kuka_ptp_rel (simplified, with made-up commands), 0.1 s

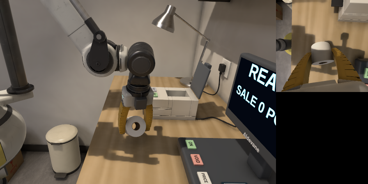R joints -45 41 145 11 93 76, 371 411 47, -16 10 -98, 51 86 0, 65. Torso joints 204. Camera 738 43 417, -63 66 -41, 71 70 3

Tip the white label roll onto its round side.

PTP_REL {A1 1.23, A2 1.45, A3 0.12, A4 3.64, A5 1.66, A6 -0.80}
GRIP(56.9)
